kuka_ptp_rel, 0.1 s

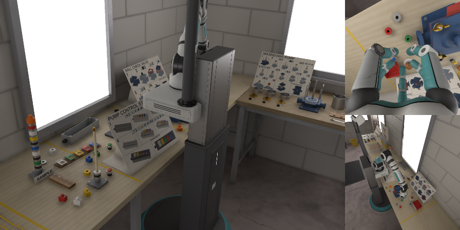R joints 73 34 105 -1 40 -89, 207 -502 980, -1 0 -100, 96 28 -1, 41, tips 0 -28 146, 27 -9 147, 17 23 147, -17 23 147, -27 -9 147. Torso joints 778. Base. Camera -691 1415 1744, 45 -78 -43, -86 -51 4

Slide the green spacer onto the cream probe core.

PTP_REL {A1 -0.35, A2 2.14, A3 -0.67, A4 -0.01, A5 -1.45, A6 0.37}
GRIP(43.1)
SET_thumb({thumb_x 0.0, thumb_y -2.1, thumb_z 1.0})
SET_index({index_x 2.1, index_y -1.0, index_z 0.0})
SET_middle({middle_x 0.7, middle_y 1.8, middle_z -0.1})
SET_little({little_x -1.4, little_y -1.1, little_z -0.3})
SET_base({forward 0.3, left -0.2, turn_left 0.00})
